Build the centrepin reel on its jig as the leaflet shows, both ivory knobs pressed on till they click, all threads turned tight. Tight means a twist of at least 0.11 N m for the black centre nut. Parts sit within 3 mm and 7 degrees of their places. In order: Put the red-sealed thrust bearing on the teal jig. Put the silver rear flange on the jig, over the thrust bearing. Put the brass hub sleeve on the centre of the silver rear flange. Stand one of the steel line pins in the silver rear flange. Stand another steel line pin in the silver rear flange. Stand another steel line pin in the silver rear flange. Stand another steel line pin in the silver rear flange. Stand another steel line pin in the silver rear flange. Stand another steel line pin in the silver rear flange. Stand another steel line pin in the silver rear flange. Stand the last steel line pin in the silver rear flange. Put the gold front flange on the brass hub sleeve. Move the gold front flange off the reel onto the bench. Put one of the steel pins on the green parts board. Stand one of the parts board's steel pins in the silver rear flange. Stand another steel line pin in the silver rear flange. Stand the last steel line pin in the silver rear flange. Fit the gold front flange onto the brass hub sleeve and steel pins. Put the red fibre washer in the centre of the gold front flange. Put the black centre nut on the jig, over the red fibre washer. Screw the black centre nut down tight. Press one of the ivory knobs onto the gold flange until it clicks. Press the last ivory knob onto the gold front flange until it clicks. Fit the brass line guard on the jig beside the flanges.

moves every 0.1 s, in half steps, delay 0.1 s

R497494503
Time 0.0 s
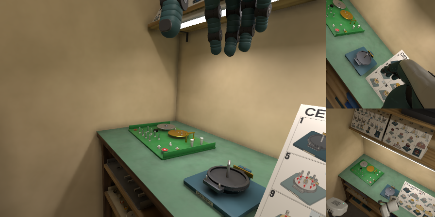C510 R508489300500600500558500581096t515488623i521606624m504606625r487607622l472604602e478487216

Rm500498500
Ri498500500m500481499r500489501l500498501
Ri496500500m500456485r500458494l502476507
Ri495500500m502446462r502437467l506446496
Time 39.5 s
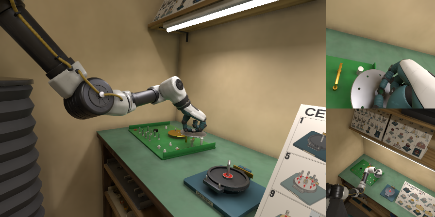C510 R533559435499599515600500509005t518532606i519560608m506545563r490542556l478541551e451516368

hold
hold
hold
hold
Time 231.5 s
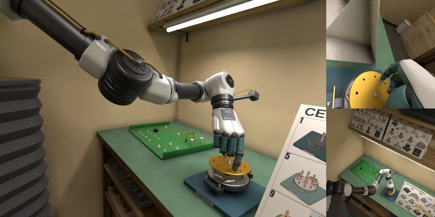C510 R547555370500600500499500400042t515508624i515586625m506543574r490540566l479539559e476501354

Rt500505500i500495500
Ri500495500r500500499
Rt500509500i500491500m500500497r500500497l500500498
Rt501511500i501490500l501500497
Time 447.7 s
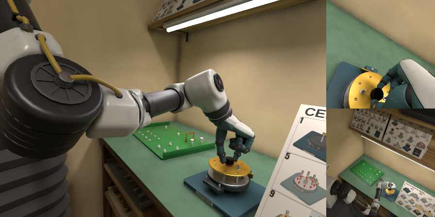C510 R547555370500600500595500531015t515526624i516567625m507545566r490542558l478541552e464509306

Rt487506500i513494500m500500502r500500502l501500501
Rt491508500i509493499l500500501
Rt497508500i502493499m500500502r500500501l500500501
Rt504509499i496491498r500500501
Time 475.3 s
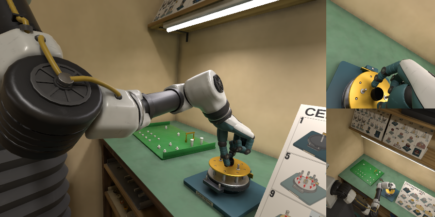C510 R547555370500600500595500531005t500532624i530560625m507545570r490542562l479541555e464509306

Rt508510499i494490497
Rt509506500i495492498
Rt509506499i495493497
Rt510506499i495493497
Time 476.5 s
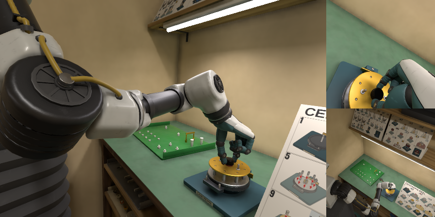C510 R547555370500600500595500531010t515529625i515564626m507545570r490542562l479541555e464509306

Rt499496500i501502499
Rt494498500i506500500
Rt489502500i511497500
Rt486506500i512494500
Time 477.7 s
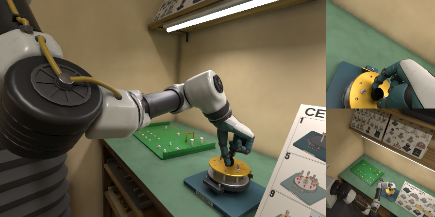C510 R547555370500600500595500531003t504534625i527559626m507545570r490542562l479541555e464509306

Rt510507498i494492497
Rt510508497i494491496
Rt510509497i495491496
Rt509510497i495490496
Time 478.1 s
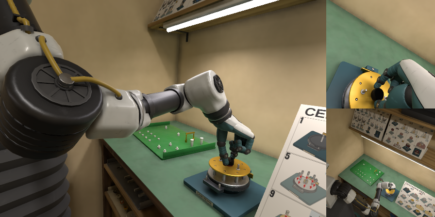C510 R547555370500600500595500532009t509530625i520563626m507545570r490542562l479541555e464510306

Rt507510497
Rt502500500i498499500
Rt501497500i500502500
Rt500496500i501503500
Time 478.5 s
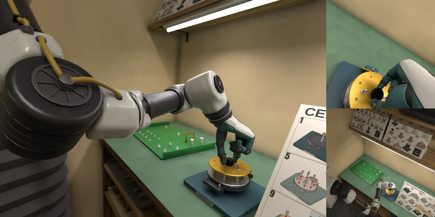C510 R547555370500600500595500531012t515528625i515565626m507545570r490542562l479541555e464510306

Rt497497499i504501499
Rt491500500i509498500
Rt486505500i512495500
Rt487507500i511493500
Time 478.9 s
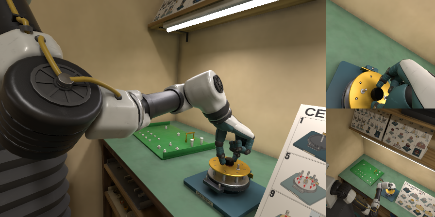C510 R547555370500600500595500531015t509526625i522566626m507545570r490542562l479541555e464510306

Rt495508499i505493499
Rt503509499i499492498
Rt508510499i495490497
Rt509506500i494492498
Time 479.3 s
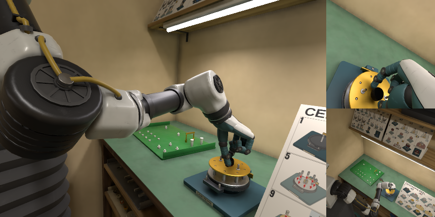C510 R547555370500600500595500531002t502535624i530558625m507545570r490542562l479541555e464510306

hold
Rt509506500i495493498
Rt509506499i495492497
Rt510506498i494492497
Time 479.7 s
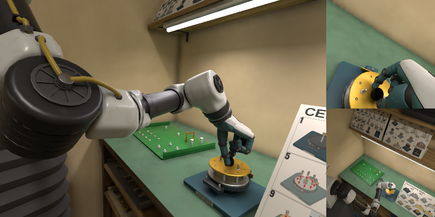C510 R547555370500600500595500531004t504533625i527560626m507545570r490542562l479541555e464509306

Rt511507498i494492497
Rt510508497i494491496
Rt510509497i495490496
Ri496490496
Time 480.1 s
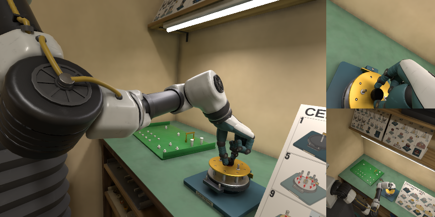C510 R547555370500600500595500532009t511530625i519563626m507545570r490542562l479541555e464510306

Rt503500499i497499499
Rt501498500i499501500
Rt500496500i500503500
Rt498497500i502502500
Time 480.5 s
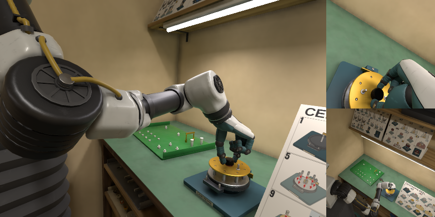C510 R547555370500600500595500531013t515528624i515566626m507545570r490542562l479541555e464510306

Rt493499500i507500500
Rt488503500i512496500
Rt487507500i512493500
Rt492508500i508493499
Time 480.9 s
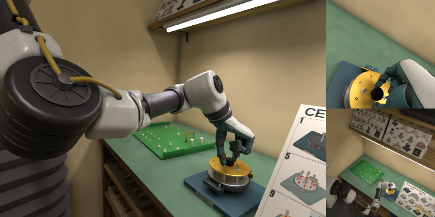C510 R547555370500600500595500531013t506527625i526565626m507545570r490542562l479541555e464510306

Rt499508500i500492499
Rt506510499i496491498
Rt508510499i494490497
Rt509506499i495492497
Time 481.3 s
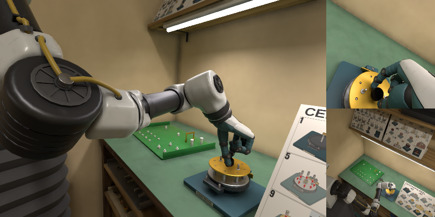C510 R547555370500600500595500531001t502535625i529558625m507545570r490542562l479541555e464510306

hold
Rt509506499i495493497
Rt510506498i494493497
Rt510507498i493493497
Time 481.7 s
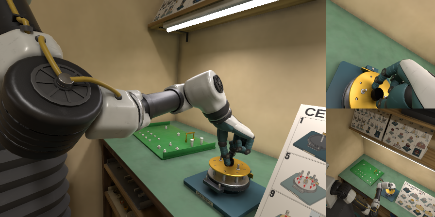C510 R547555370500600500595500531004t505533625i526560626m507545570r490542562l479541555e464510306

Rt511508498i494492497
Rt510509497i495491496
Ri496490497
Rt507510497
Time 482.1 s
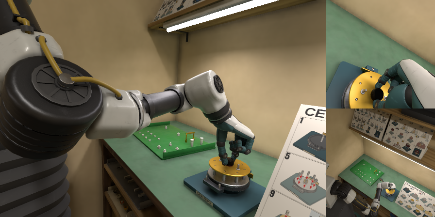C510 R547555370500600500595500531010t513530625i518564626m507545570r490542562l479541555e464510306

Rt502499500i498500500
Rt500496499i499502499
Rt499496500i500502499
Rt495498500i505501499
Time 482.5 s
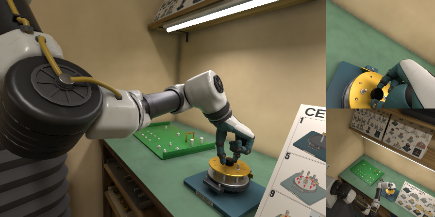C510 R547555370500600500595500531013t515527624i515566625m507545570r490542562l479541555e464510306

Rt490501500i510498500
Rt487505500i513494500
Rt489507500i511493500
Rt496508500i503493500
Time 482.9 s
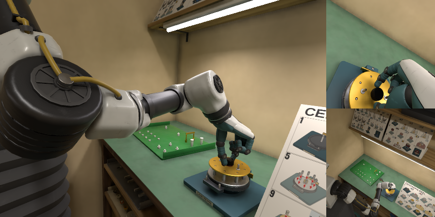C510 R547555370500600500595500531011t503528625i528563625m507545570r490542562l479541555e464510306

Rt504509499i497491498
Rt508510499i494490497
Rt509506500
Ri495492498
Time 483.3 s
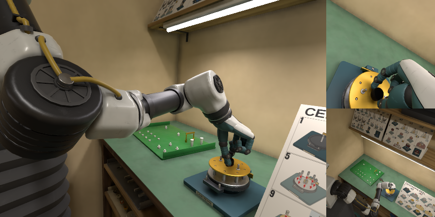C510 R547555370500600500595500531002t502535624i528558625m507545570r490542562l479541555e464510306

Rt509506499i495493497
Rt509506498i494493497
Rt510506498i494492497
Rt511507498i494492497
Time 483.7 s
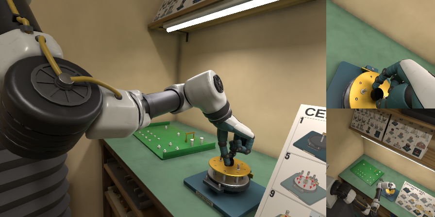C510 R547555370500600500595500532006t505532625i525561626m507545570r490542562l479541555e464510306

Ri494491496
Rt509510497i495490496
Rt508510497
Rt503500499i498499499
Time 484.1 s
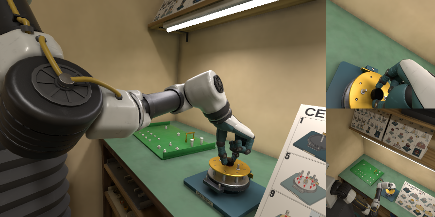C510 R547555370500600500595500531010t514529625i517564626m507545570r490542562l479541555e464510306

Rt501497500i499501500
Rt500496500i499503500
Rt497497500i502502500
Rt492500500i508499500
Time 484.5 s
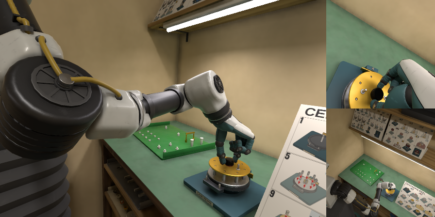C510 R547555370500600500595500531015t515526625i515567626m507545570r490542562l479541555e464510306

Rt487504500i512495500
Rt487507500i512493500
Rt493508499i506493499
Rt501509499i500492498
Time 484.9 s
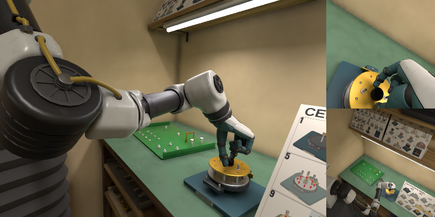C510 R547555370500600500595500531008t500530625i529562626m507545570r490542562l479541555e464510306

Rt507510499i495490497
Rt508509499i494490497
Rt509506500i495492498
Ri495493498
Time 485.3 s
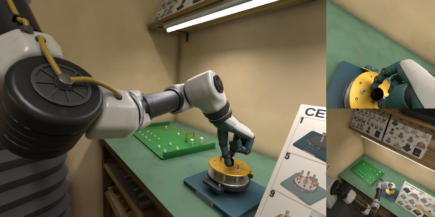C510 R547555370500600500595500531001t502535624i528558625m507545570r490542562l479541555e464510306

Rt510505499i495493497
Rt510506498i494492496
Rt511506498i494492497
Rt511508498i495491497
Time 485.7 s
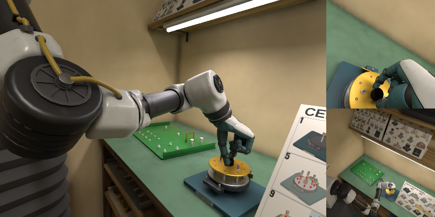C510 R547555370500600500595500532006t506532625i523561626m507545570r490542562l479541555e464510306

Rt510509498i495491497
Rt509510497
Ri498489497
Rt502498499i498500499
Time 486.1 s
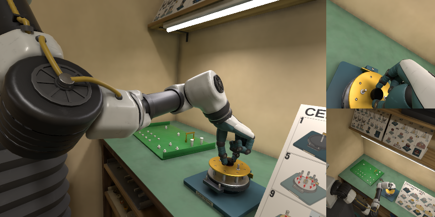C510 R547555370500600500595500531010t514530625i517564626m507545570r490542562l479541555e464509306

Rt501496499i499503499
Rt499496500i501502499
Rt495498500i506500500
Rt489502500i511497500
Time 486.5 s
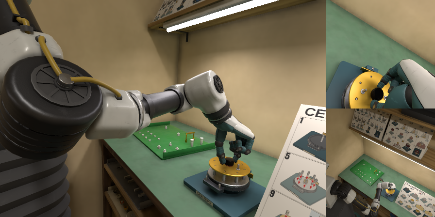C510 R547555370500600500595500531015t514526624i516567625m507545570r490542562l479541555e464510306

Rt486506500i512494500
Rt490507500i508493500
Rt498508500i502493499
Rt505510499i497491498
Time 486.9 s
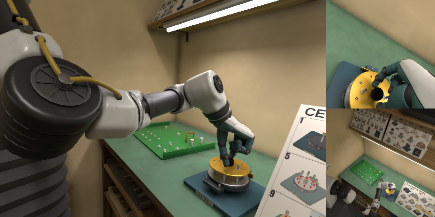C510 R547555370500600500595500531006t500531624i530560625m507545570r490542562l479541555e464510306

Rt508510499i494489497
Rt509506500i495492498
hold
Rt509506499i495493497
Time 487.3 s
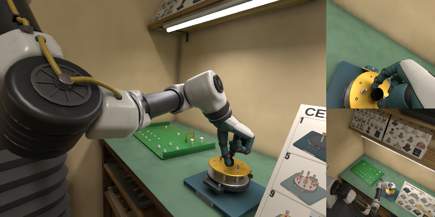C510 R547555370500600500595500531003t503534625i528559626m507545570r490542562l479541555e464509306

Rt509506499i494493497
Rt510506498i493492497
Rt511507497i494492496
Rt510509497i495491496
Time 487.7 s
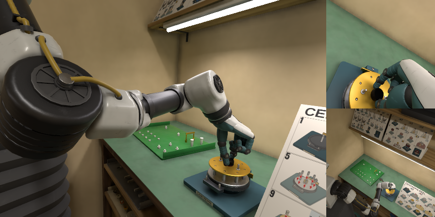C510 R547555370500600500595500532008t508531625i522562626m507545570r490542562l479541555e464510306

Rt509510497i496490496
hold
Rt502500500i498499500
Rt500497500i499502500
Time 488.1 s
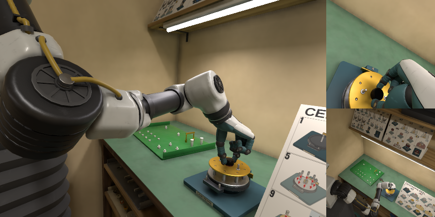C510 R547555370500600500595500531010t515529625i516564625m507545570r490542562l479541555e464510306

Rt500496500i500503500
Rt497497499i504501499
Rt491500500i509498500
Rt486505500i512495500
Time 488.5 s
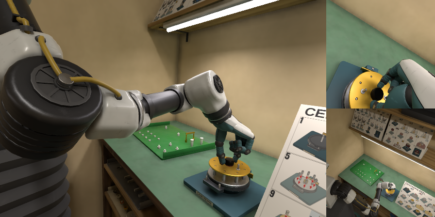C510 R547555370500600500595500531015t513526624i518567625m507545570r490542562l479541555e464510306

R499498502t487507500i511493500
Rt495508499i505493499
Rt503509499i499492498
Rt508510499i495490498
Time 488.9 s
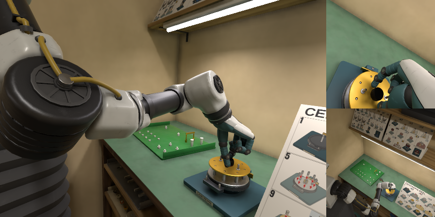C510 R547555370500600500595500531004t500533624i530559625m507545570r490542562l479541555e464510306

Rt509506500i494492498
hold
Rt509506499i495493497
Rt509506499i495493497
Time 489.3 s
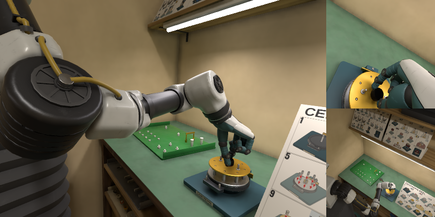C510 R547555370500600500595500531003t503534625i527559626m507545570r490542562l479541555e464510306

Rt510507498i494493497
Rt510507498i494492497
Rt511508497i495491496
Rt510509497i496490496
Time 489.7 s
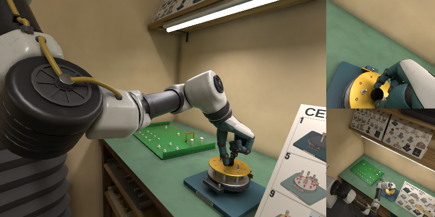C510 R547555370500600500595500532008t508530625i521563626m507545570r490542562l479541555e464510306

Rt509510497i497489496
Rt504500500i497499500
Rt502498500i499501500
Rt501496500i500503500
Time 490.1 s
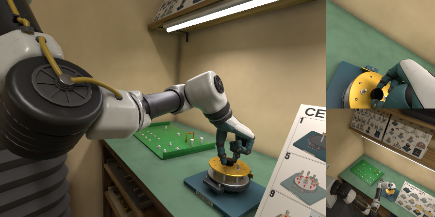C510 R547555370500600500595500531012t515528625i515565626m507545570r490542562l479541555e464510306

Rt498497499i502502499
Rt493499500i507500500
Rt487503500i511496500
Rt487507500i512493500
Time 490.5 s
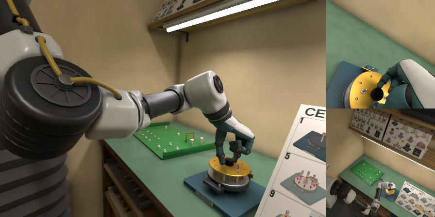C510 R547555370500600500595500531015t510526624i521567626m507545570r490542562l479541555e464510306

Rt492508500i508493499
Rt500508500i501492499
Rt506510499i496491498
Rt508510499i494490498
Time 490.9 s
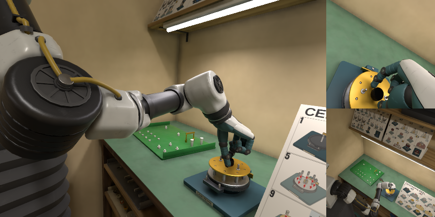C510 R547555370500600500595500531002t501534625i530558625m507545570r490542562l479541555e464510306

Rt509506500i495492498
Rt509506499i495493497
Rt509506499i494493497
Rt510506498
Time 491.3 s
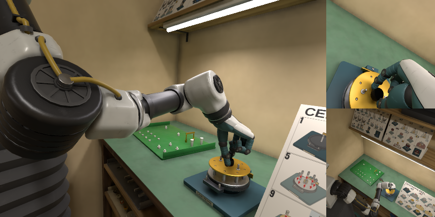C510 R547555370500600500595500531004t504533625i527559626m507545570r490542562l479541555e464510306

Rt510507498i494492497
Rt510508497i494492496
Rt510509497i494491496
Ri496490496
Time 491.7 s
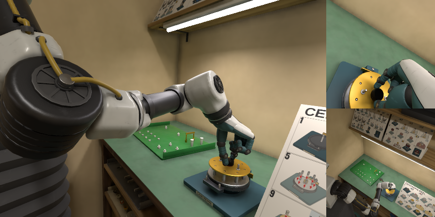C510 R547555370500600500595500532009t511529625i520563626m507545570r490542562l479541555e464510306

Rt507511497i498489497
Rt501500500i498500500
Rt500496500i499503500
Ri501503499
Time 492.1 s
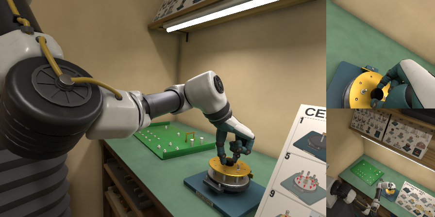C510 R547555370500600500595500531012t515528625i515565626m507545570r490542562l479541555e464510306

Rt495498499i505501499
Rt490501500i510498500
Rt486505500i512494500
Rt488507500i510493500
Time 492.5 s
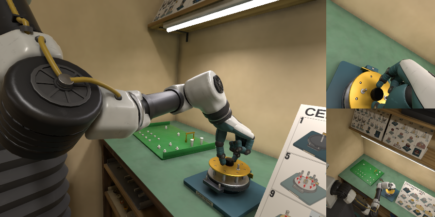C510 R547555370500600500595500531014t508526625i523566625m507545570r490542562l479541555e464510306

Rt496508499i503493499
Rt504509499i497491498
Rt508510499i494490497
Rt509506500i495492498
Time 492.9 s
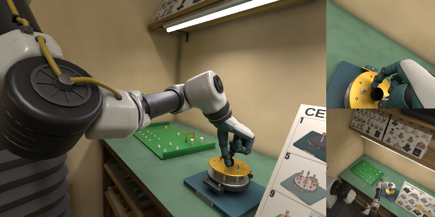C510 R547555370500600500595500531002t501535624i529558625m507545570r490542562l479541555e464510306

Rt509506500
Rt509506499i495493497
Rt510506499
Rt510506498i494492497
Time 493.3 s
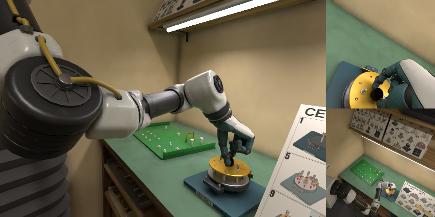C510 R547555370500600500595500531004t504533625i526560626m507545570r490542562l479541555e464510306

Rt510507498i494492497
Rt510508498i494491497
Rt510509497
Rt509510497i497489497
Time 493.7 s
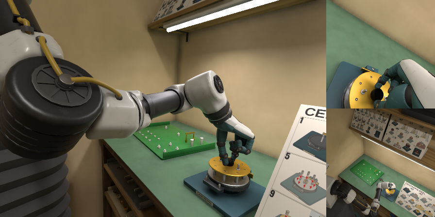C510 R547555370500600500595500532009t510530625i518563626m507545570r490542562l479541555e464510306

Rt504500499i497499499
Rt502497500i499502499
Rt500496500i500503499
Rt497497500i503501500
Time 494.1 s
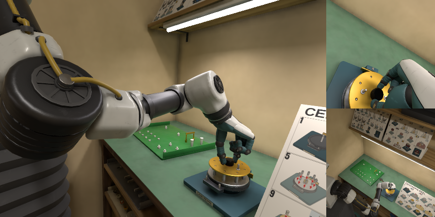C510 R547555370500600500595500531013t515527624i515566625m507545570r490542562l479541555e464510306

Rt492500500i508499500
Rt487504500i512496500
Rt488507500i512493500
Rt493508500i506493500
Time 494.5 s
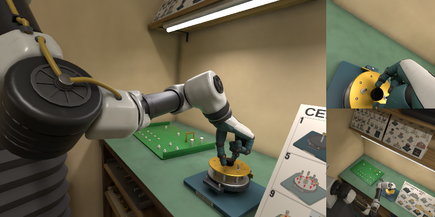C510 R547555370500600500595500531012t504528625i526564625m507545570r490542562l479541555e464510306

Rt501509500i499492499
Rt507510499i495490497
Rt508509499i494490497
Rt509506499i495492497
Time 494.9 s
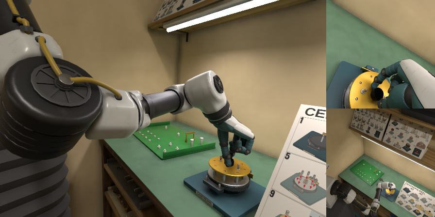C510 R547555370500600500595500531001t502535625i528558625m507545570r490542562l479541555e464510306

hold
Rt510506499i495493497
Rt510506498i494493497
Rt511507498i494492497
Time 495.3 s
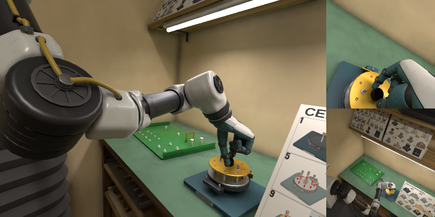C510 R547555370500600500595500531005t505532625i525560626m507545570r490542562l479541555e464510306

Rt510508497i494491496
Rt509509497i495490496
Rt508510497
Rt507511497i498489497
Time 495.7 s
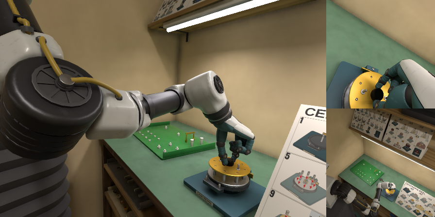C510 R547555370500600501595500532010t512529625i518563626m507545570r490542562l479541555e464510306

Rt502499500i498501500
Rt501496500i499503500
Rt499496500i501503500
Rt494498500i506501500
